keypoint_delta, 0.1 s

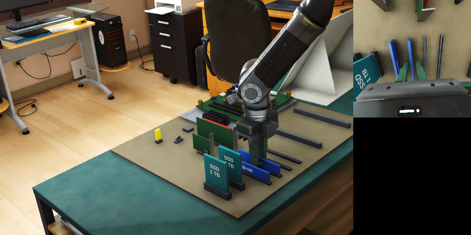R 151 632 1039, 0 100 0, 74 0 67, 20. Base. Camera 670, -4 43 90, 100 10 0

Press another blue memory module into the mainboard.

R500500499515499514486499487 B500500500
